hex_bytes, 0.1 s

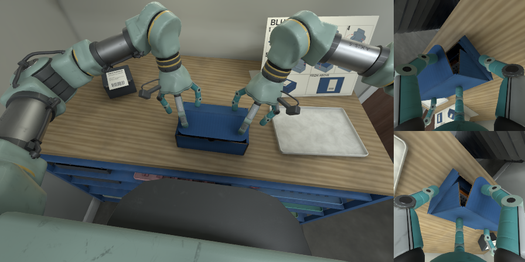R 151 421 333, -20 97 -12, -98 -20 -1, 92, tips 0 -52 147, 47 27 147, -48 28 146. L -43 422 364, 16 97 -16, -92 20 34, 90, tips 0 50 147, 47 -27 147, -47 -27 147. Base. Head 7 55. Camera 1430, 0 82 57, 100 0 0

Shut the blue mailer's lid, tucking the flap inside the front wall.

7F380381581A7867D477F8008008007D87EC8008197EE8007F07FA8107DC78B8316E580080080083C7DA80081680B800800800800800800
